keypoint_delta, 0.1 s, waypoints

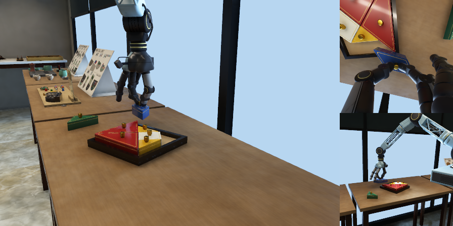R -109 226 1033, 1 100 0, -69 0 73, 8, tips 0 -17 175, 30 95 176, 0 14 178, -30 100 175. Camera 346, 0 26 97, 100 0 0

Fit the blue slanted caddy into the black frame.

R534508420499500512501500487t500518492i500500500m500472486r500500500
